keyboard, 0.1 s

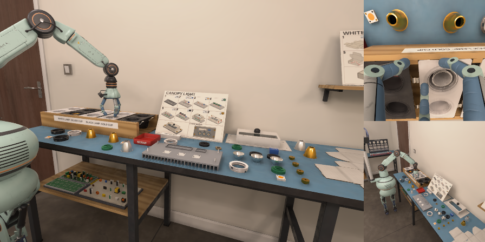R -404 216 1106, -1 100 1, -65 -1 76, 61, tips 0 -39 146, 33 19 147, -33 19 147. Base. Camera 1150, 1 22 98, 100 -3 0

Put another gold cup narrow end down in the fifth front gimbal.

> d6 r1 s16 q4
